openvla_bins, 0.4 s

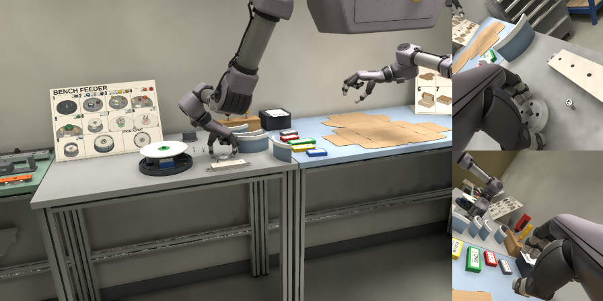R 497 -216 1483, -50 76 40, -84 -55 0, 40, tips 15 19 124, 23 74 126, 5 75 125, -11 40 66, -27 38 60. L -12 14 1411, 7 94 34, -100 9 -4, 57, tips 15 -11 124, 24 -83 125, 5 -83 125, -11 -40 66, -27 -38 60. Base. Camera 503, -6 -94 -34

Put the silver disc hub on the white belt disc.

128 128 128 128 128 128 108 128 128 128 128 128 128 128 128 128 128 128 128 128 128 128 128 128 128 128 128 128 105 128 124 128 128 131 128 128 131 128 128 128 126 128 127 126 128 128 128
